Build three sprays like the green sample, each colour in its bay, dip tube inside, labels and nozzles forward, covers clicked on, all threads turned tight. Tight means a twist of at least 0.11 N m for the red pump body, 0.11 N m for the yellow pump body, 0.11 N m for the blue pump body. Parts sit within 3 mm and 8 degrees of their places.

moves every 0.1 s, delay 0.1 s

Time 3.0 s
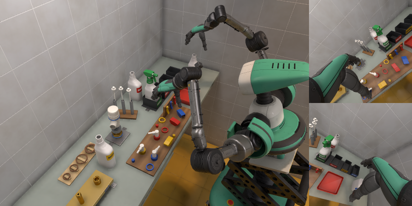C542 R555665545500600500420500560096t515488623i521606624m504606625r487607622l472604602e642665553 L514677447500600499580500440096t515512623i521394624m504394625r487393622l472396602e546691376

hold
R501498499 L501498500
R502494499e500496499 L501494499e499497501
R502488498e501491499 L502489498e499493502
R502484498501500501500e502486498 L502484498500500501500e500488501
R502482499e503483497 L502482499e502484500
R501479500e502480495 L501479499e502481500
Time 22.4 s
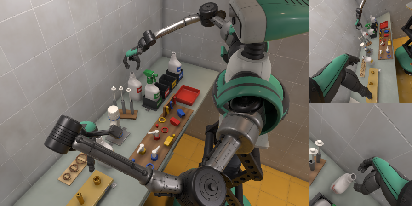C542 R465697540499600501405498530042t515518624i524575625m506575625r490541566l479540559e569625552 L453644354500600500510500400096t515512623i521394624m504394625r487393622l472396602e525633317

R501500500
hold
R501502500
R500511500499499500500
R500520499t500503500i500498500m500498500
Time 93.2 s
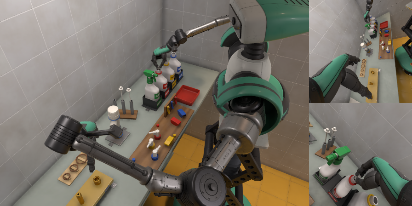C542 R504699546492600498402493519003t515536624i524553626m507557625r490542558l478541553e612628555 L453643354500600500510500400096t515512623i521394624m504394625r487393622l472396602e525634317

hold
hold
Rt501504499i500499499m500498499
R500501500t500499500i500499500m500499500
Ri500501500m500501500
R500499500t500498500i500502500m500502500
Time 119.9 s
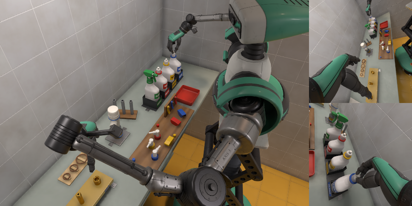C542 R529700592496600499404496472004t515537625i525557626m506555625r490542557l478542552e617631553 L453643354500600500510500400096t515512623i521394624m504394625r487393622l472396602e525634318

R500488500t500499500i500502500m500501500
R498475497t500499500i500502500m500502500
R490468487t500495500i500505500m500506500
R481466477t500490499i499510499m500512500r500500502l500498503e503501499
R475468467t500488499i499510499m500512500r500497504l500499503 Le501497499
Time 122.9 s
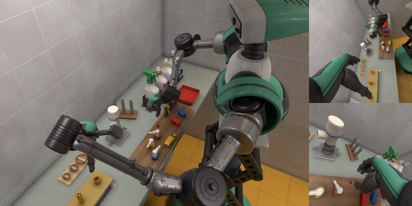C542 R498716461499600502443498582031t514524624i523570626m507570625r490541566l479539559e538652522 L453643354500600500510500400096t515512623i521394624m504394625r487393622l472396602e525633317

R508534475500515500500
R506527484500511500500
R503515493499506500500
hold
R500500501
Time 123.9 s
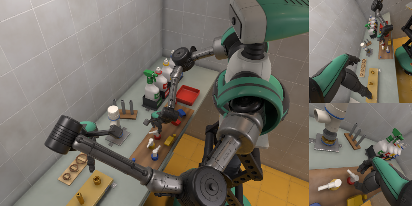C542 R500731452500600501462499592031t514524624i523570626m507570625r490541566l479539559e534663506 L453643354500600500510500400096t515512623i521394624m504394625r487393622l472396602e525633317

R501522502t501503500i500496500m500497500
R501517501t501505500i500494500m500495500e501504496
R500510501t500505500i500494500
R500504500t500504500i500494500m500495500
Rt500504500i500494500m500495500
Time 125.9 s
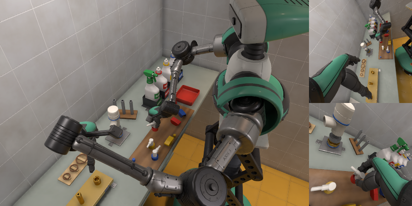C542 R497726457500600502441498581012t515532624i525558626m506559625r490541558l479541552e535658513 L453644354500600501510501400096t515512623i521394624m504394625r487393622l472396602e525633317

R484457527500472500500r500501499l500501499e517460545
R484458529500472500500e525462545
R486460531499472500500e533465544
R487460533499472500500r500501499
R488462536500471500500
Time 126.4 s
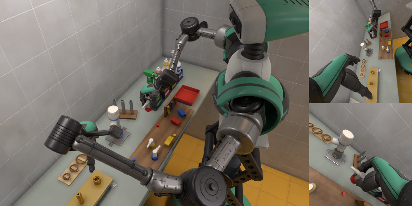C542 R489704473499600500409499541012t515532624i525558626m507559625r490542557l478542551e545637536 L453644354500600501510501400096t515512623i521394624m504394625r487393622l472396602e525633317

R489463538500471500500
R492465539499472500500
R494468541499472500500
R496471541500473500500
R499475541500475500500
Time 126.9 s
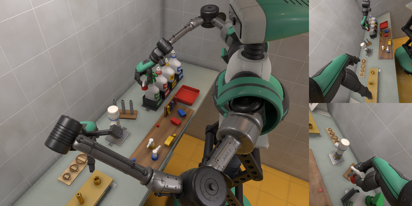C542 R484688491500600499400500496012t515532624i525558626m507559625r490543556l478542551e570627552 L453643354500600501510501400096t515512623i521394624m504394625r487393622l472396602e525633317

R502480540500476500500
R504485540500476500500
R507489540500476500500
R510492541499477500500t504522493i496487495
R513496541499476501500e514501503
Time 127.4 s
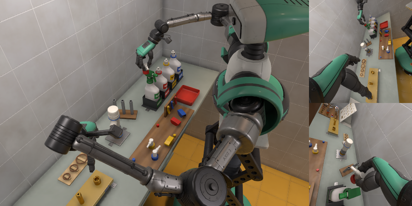C542 R486677515500600499414499450012t515532624i525558626m507559625r490543556l478542551e585627556 L453643354500600500510500400096t515512623i521394624m504394625r487393622l472396602e525633317

R517501541500475501500e510500502
R520507541500474501500
R523514541500473500500
R525519538500473500500
R525523534500474500500
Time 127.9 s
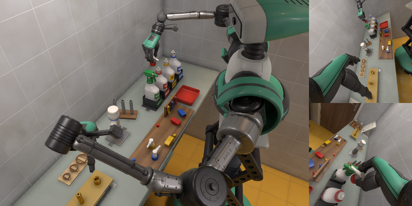C542 R497680537499600497445497416012t515532625i524559626m506559625r490543556l478542551e591628556 L453643354500600500510500400096t515512623i521394624m504394625r487393622l472396602e525633317

R520523524500478500500
R513520514500483500500
R506512506501491500500
R502505501501497500500
hold
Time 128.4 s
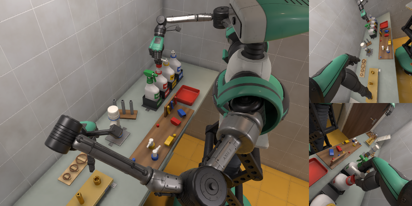C542 R504690546500600496471497404012t515532625i524559626m506559625r490543556l478542551e588631556 L453643354500600500510500400096t515512623i521394624m504394625r487393622l472396602e525633317

hold
R499500500500501499500
R498502499
R498507499500501499500
R499511499
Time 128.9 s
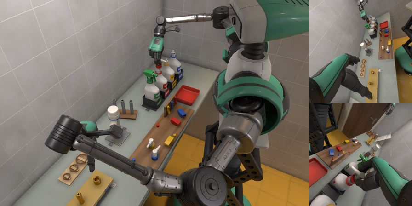C542 R504691546500600497471497404012t515532625i524559626m506559625r490543556l478542551e588631556 L453643354500600500510500400096t515512623i521394624m504394625r487393622l472396602e525633317

R500512500
R501511500
R500508500
R500506500
hold
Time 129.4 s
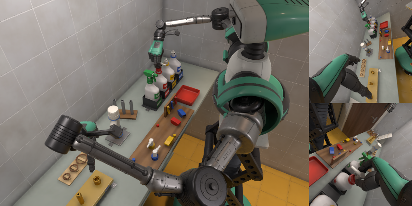C542 R504696546501600497471497404012t515532625i524558626m506559625r490543556l478542551e587632556 L453643354500600500510500400096t515512623i521394624m504394625r487393622l472396602e525633317

hold
hold
hold
R501502500500500500500
hold
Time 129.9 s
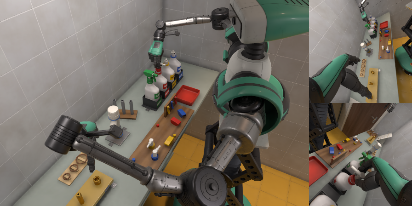C542 R504696545500600497471497404012t515532625i524558626m506559625r490543556l478542551e587632556 L453643354500600500510500400096t515512623i521394624m504394625r487393622l472396602e525633317

R501502500500502500500t503521492m500492497
R501502500500508500500t503519493i498488495m500493497
R501501500500515500500t503518494i498489496m500494498
R501501500500519500500
R501501500500518500500t502512497i498493498m499496499
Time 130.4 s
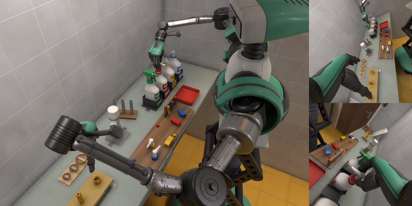C542 R504696545500600497457497410012t515531624i524558626m507559625r490543556l478542551e590632556 L453644354500600500510500400096t515512623i521394624m504394625r487393622l472396602e525633317

R501501499500511500500t501504499i499498499m500499499
Rt500499500i500501500m500500499
Rt501499500m501501500
R500501500t501498500i500502500m500502500
Rt501498500i500502500m500503500
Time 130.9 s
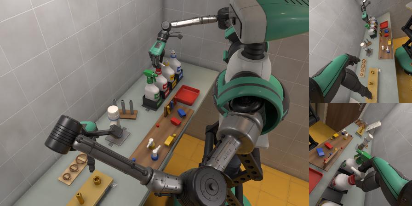C542 R504697545499600497445497416016t514529624i524560626m507561625r490543556l478542551e595632557 L453643354500600500510500400096t515512623i521394624m504394625r487393622l472396602e525633317

Rt500495500i500508500m500507500r500499502l500499501
Rt500494500i500509500m500508501r500499504l501498503
Rl501498506
Rt501499500m500503500r500499506
hold
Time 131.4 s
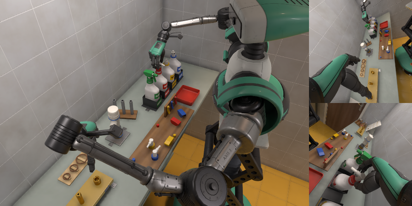C542 R504697545499600497445497416032t514523624i524569626m507570626r490542560l479540555e595632557 L453643354500600500510500400096t515512623i521394624m504394625r487393622l472396602e525633317

Rr500499505l500500502
Rr500500502l500500502
Ri499500500r500500502
R500497500
R499489500
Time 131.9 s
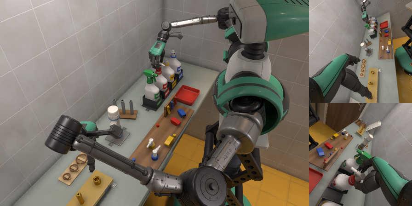C542 R504697545499600497445497416032t515523625i524570626m507570625r490541566l479540559e595632557 L453643354500600500510500400096t515512623i521394624m504394625r487393622l472396602e525633317

R499480500
R499476501l500499501
R500478501t500504500i500495500m500497500
R505487502t500506500i500494500m500495500
R511495502i500493500
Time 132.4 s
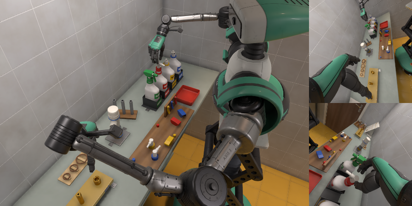C542 R503687546499600497445497416028t515525625i523567626m507569625r490541566l478539560e596631557 L453643354500600500510500400096t515512623i521394624m504394625r487393622l472396602e525633317

R513499503t500505500i500493500m500495500
R513500503t500504500i500493500m500495500
R513500503t500504500i500493499m500495500
R512501502t500505500i500493499m500495500
R507506501t500505500i500494500m500495500
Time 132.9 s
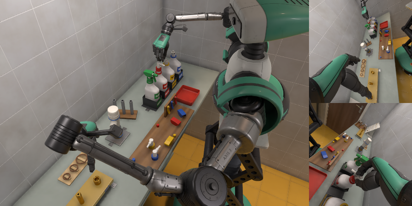C542 R510686547499600497445497416011t515533625i523556625m507561625r490541566l478539560e602630556 L453643354500600500510500400096t515512623i521394624m504394625r487393622l472396602e525633317

R503511501t499505500i500495500m500495500
R500513501t499505500m500495500
R500512498t500505500m500495500
R500508490t500505500m500495500
R499505483t501505498i500498499m500499499l500500499
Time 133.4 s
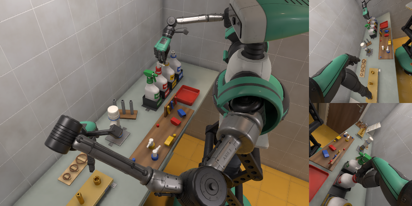C542 R511691547499600497445497416000t515540625i524551625m506551624r490541566l478539560e603631556 L453643354500600500510500400096t515512623i521394624m504394625r487393622l472396602e525633317

R495505480500501499500t501511496i499495498m500499499r500500497l501501498
R490505481t500506498i499498499m500502501l501500497
R485504485r500500497l501500497
R481502490r500500497l500500498
R480500495501501500500e481498501
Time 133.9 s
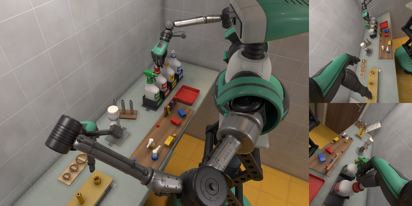C542 R506692538499600497444497417000t515541624i523550625m506550624r491540563l479539557e600631556 L453643354500600500510500400096t515512623i521394624m504394625r487393622l472396602e525633317

R480500501r499501498l500501499e479496501
R480499507500501500500l500501499
R483500512500501500500i500496500
R487500516
R491500519500501500500i500498500
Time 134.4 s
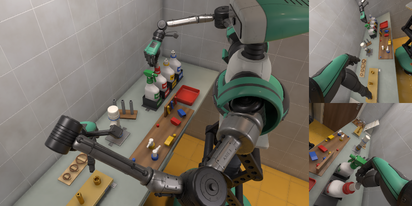C542 R497693540500600497443498418000t515542624i524551625m506551625r490541561l479540555e590630556 L453643354500600500510500400096t515512623i521394624m504394625r487393622l472396602e525633317

R497500520
R503500521501501500500i499498499
R509501520t500503499
R513501517
R517500512500501500500
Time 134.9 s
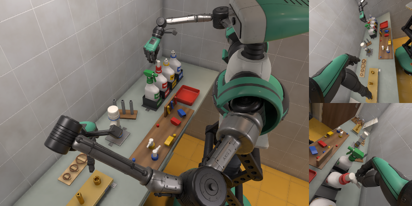C542 R497693551500600498442498419000t515542624i524550625m506551625r490541560l478540555e588631556 L453644354500600500510500400096t515512623i521394624m504394625r487393622l472396602e525633317

R518500508
R511500504
R504500501t501508497i498493498m500497499
Rr500501498l500501498
Rt501510496m500497498r500501497
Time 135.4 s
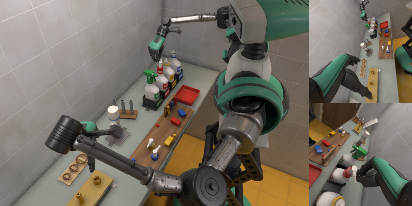C542 R503693554500600498441498419000t515542624i524550626m506550625r490541560l478540555e593631557 L453643354500600500510500400096t515512623i521394624m504394625r487393622l472396602e525633317

Rt501511496i498493497m499496498l500501498
R505500499t501513495i498492497m499496498r500501498l500501498
R514500497500501500500t502513495m499495498r500501498
R519500494t502513495i498495497
R519499489t501504499i499500500m500499500r500501498l500501498
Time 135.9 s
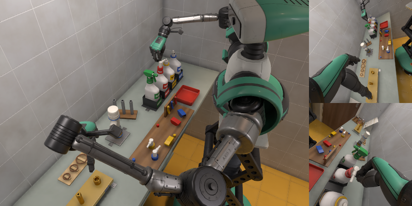C542 R506693553500600498440499420000t515543624i524548625m506550624r490543557l478542552e596631557 L453644354500600500510500400096t515512623i521394624m504394625r487393622l472396602e525633317

R515499484500500500500t501502499i499501500m501501500r500500501l501499501
R510500481500501500500t500502499i500501500m500501500r500499503l501498503
R504500479t500504499r500498504
R498501476r500499503
R492501478500501499500
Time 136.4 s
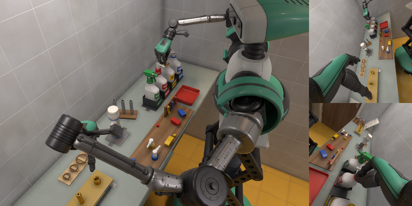C542 R512693545500600498439498421000t514540624i523548625m505549624r490542559l478540554e605631556 L454643355500600500510500400096t515512623i521394624m504394625r487393622l472396602e525633317

R488501482t501504498l501500501
R484500486r500500501
R481500491
R479500497501501501500
R479501503i501502500
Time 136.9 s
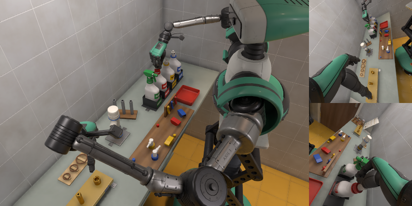C542 R504693537501600498439499421000t514541624i523548625m506550624r490542561l479540555e599631557 L453643354500600500510500400096t515512623i521394624m504394625r487393622l472396602e525633317

R481500508500501500500
R483500513i501499500m501499500
R487500517500501500500i501500500e488498499
R492500520t500504499i500502500e492498499
R499500521501501500500t500505498i499500499e496498500
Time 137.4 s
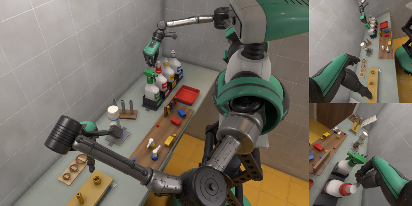C542 R495694543500600499437499422000t515541624i525549625m506550624r490542561l479540555e590631556 L453643354500600500510500400096t515512623i521394624m504394625r487393622l472396602e525633317

R505501521t500510496i498497498m499496498r500500499l500500499
R509500519t501513495i498494497m499494497r500501497l500501498
R514500516500501500500t501512496i498494498
R518500512t502512496r500501497l500501498
R520500507500501500500i497494498l500501498
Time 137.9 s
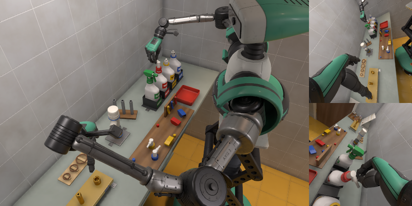C542 R499694553501600499436500423000t515544623i524550625m506550625r490542558l479541553e591631556 L453644354500600500510500400096t515512623i521394624m504394625r487393622l472396602e525633317

R520500500t501510497m500495498r499501498
R521501495500501500500t501512496i497491497m500495497
R519501490i498493497
R517501485t502512495
R511494487t502511496i499495498m499495498
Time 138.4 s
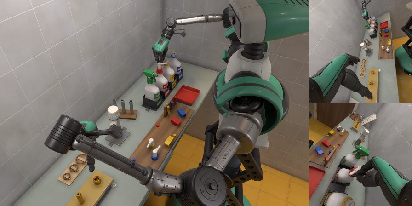C542 R509694551500600500435500424000t515544624i523549625m507551625r489543556l478542551e602631556 L453643354500600500510500400096t515512623i521394624m504394625r487393622l472396602e525633317

R504483494t502512495i498494497
R497481499500499500500t501509496i499496498m499498498r500499500
R494489499500496500500t500494500i501509501m500509501r500500502l501498502
R492497497500493499500t500478501i502518502m500518501r500499505l501498506
R492500497500492500500t500472501i501524501m500523501r500498508l501498507
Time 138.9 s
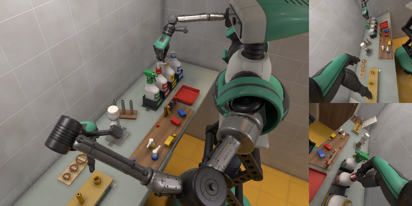C542 R510688548500600500438500422000t515542623i524554626m506555625r490543558l479541552e604630556 L453643354500600500510500400096t515512623i521394624m504394625r487393622l472396602e525633317

R493500497500493500500i500519499m500518500
R493500497500493500500t500490500i499510499r500498503l500499503
R493499496500492500500i499503499m500503500r500500502
R493499496500492500500
R493500496500493500500r500500501
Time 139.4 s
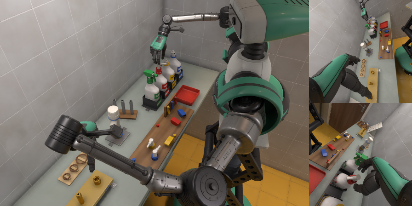C542 R506688547500600499449500414044t515517624i524576625m506577625r490540565l478539559e597630557 L453643354500600500510500400096t515512623i521394624m504394625r487393622l472396602e525633317

R493500497500493500500
R494500498500494500500
R497500499
hold
hold
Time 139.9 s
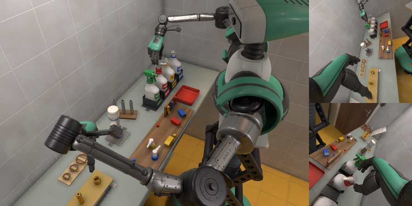C542 R503688546500600499458500409044t515517624i524576625m506577626r490540566l478539559e591631557 L453643354500600500510500400096t515512623i521394624m504394625r487393622l472396602e525633317

hold
hold
R501500500
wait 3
R501509502500493501500
R502519503499488501500
R502527503499491500500e488503499
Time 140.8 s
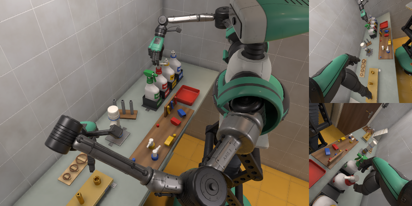C542 R504691546500600499463499407044t515517624i524576625m506577626r490540566l478539559e591631557 L453643354500600500510500400096t515512623i521394624m504394625r487393622l472396602e525633317

R500529501t500503500i500497500m500497500e491503499
R500524500t500505500i500495500m500495500
R501518500t500505500m500495500
R500508500t500504500i500495500m500495500
R500502500t500504500i500495500m500495500
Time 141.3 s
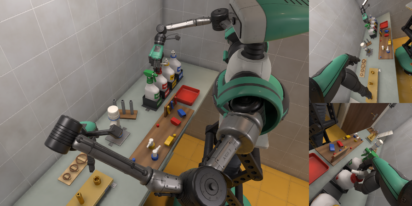C542 R504703547500600498468499405035t515522624i524571625m506572626r490540566l478539559e587633556 L453643354500600500510500400096t515512623i521394624m504394625r487393622l472396602e525633317

R500500500t500504500i500495500m500495500
Rt500504500i500495500m500495500
Rt500501500i499499500m500499500
Rt501512497i499495498m500495497r500500499l501501499
Rt502523493i498490497m500491496r500500497l501500497
Rt503529490i498486496m500487495l501500497
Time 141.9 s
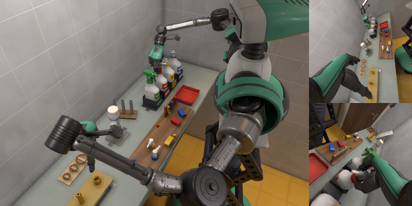C542 R504703546500600499468499405029t515523625i524567625m506567626r490540566l479539559e586633556 L453643354500600500510500400096t515512623i521394624m504394625r487393622l472396602e525633317

Rr500500497l501500497
Ri498485496m499486495r500500497l501500497
hold
Rr500500497l500500498
R500500500500501500500
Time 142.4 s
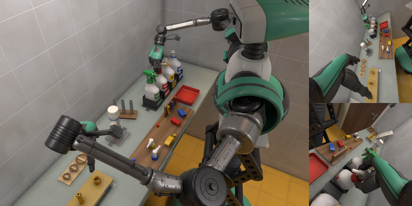C542 R504703546500600499468499405026t515526624i524567625m506567625r490540561l479539555e586633556 L453643354500600500510500400096t515512623i521394624m504394625r487393622l472396602e525633317

R500500500500508500500t502527491r500501497l500501498
R500500500500517500500
R501500500500523500500
R501500500500524501500r500501499l500501499
R500500500500524501500
